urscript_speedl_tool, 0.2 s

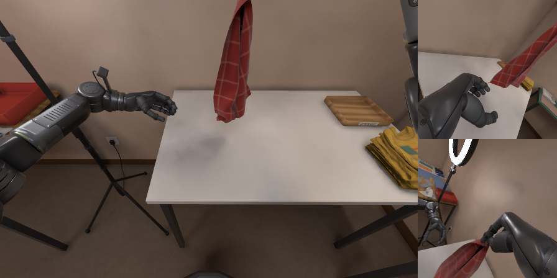R 80 49 481, -36 90 24, -65 -43 63, 0, tips 8 53 119, 20 43 123, 5 64 124, -13 52 122, -27 54 109. L -136 363 469, 82 38 -43, -45 -4 -89, 50, tips 15 -14 124, 21 -79 125, 4 -79 126, -12 -80 122, -28 -82 109. Base. Head 0 42. Camera 1349, 0 72 69, 100 0 0

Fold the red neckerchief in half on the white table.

speedl(in_tool([-0.003, -0.001, -0.003, 0.06, 0.09, -0.23]), a=5) # right
rq_move(255) # right
set_thumb([0.000, 0.000, 0.000]) # right
set_index([0.000, 0.000, 0.000]) # right
set_middle([0.000, 0.000, 0.000]) # right
set_ring([0.000, 0.000, 0.000]) # right
set_little([0.000, 0.000, 0.000]) # right
speedl(in_tool([-0.004, -0.015, 0.001, -0.02, 0.09, -0.03]), a=5) # left
rq_move(122) # left
set_thumb([0.000, 0.000, 0.000]) # left
set_index([0.000, 0.000, 0.000]) # left
set_middle([0.000, 0.000, 0.000]) # left
set_ring([0.000, 0.000, 0.000]) # left
set_little([0.000, 0.000, 0.000]) # left
set_base([0.000, 0.000, 0.00])
set_head([0.00, 0.00])
